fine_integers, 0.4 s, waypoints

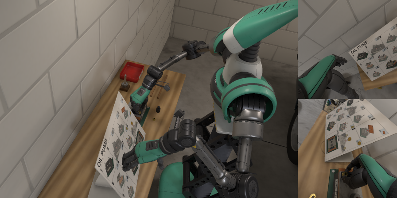R 425 -36 86, 0 0 -100, 60 80 0, 1, tips 15 35 124, 16 57 124, 6 43 68, -9 41 60, -21 40 55. L 372 465 342, 0 0 -100, -100 0 0, 96, tips 15 12 123, 21 -106 124, 4 -106 125, -13 -107 122, -28 -104 102. Base. Camera 390 1023 1132, 0 -74 -67, -99 -9 11
42518,-3621,8624,9960,29779,-15,69,1521,3453,12362,1609,5708,12398,635,4335,6774,-947,4056,6027,-2074,4013,5469,37209,46515,34248,-22193,22206,-12,9600,1502,1198,12309,2112,-10564,12424,399,-10618,12530,-1256,-10691,12154,-2815,-10437,10222,0,0,0

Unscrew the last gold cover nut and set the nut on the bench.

42482,-3222,8624,-3040,31295,52,0,1696,4974,11860,1804,4553,11947,634,4331,6475,-1026,4095,5759,-2083,4011,5242,37213,46594,34235,-22213,22223,6,9600,1501,1197,12309,2112,-10564,12424,399,-10618,12530,-1257,-10692,12154,-2815,-10437,10223,-23,6,2
